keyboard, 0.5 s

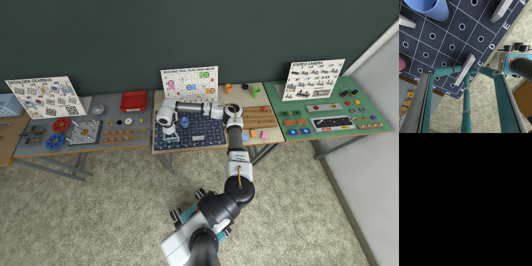R -188 965 456, -1 100 0, 10 0 -100, 7, tips 0 -13 198, 5 7 197, -4 7 197. Base. Head -36 62. Camera 1032, 0 89 46, 100 0 0

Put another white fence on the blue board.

> f10 s1 z4
